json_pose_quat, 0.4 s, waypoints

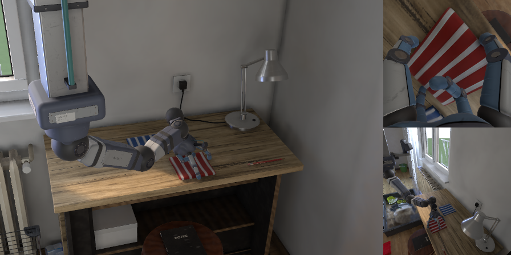R 240 -531 14, -4 -32 -95, 11 94 -32, 42, tips 0 -78 147, 85 0 146, 0 -21 94, -90 0 144. Base. Camera -1234 235 1171, 77 -39 -51, -43 -90 4
{"arm": {"position": [0.240, -0.531, 0.014], "rotation": [0.012, -0.057, -0.985, 0.161], "gripper": 0.042, "thumb": [0.000, -0.078, 0.147], "index": [0.085, 0.000, 0.146], "middle": [0.000, -0.021, 0.094], "ring": [-0.090, 0.000, 0.144]}, "base": [0.000, 0.000, 0.000]}

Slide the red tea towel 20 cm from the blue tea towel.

{"arm": {"position": [0.240, -0.529, 0.013], "gripper": 0.041, "thumb": [0.000, -0.077, 0.147], "index": [0.071, 0.000, 0.150], "ring": [-0.078, 0.000, 0.149]}, "base": [-0.002, -0.032, 0.000]}
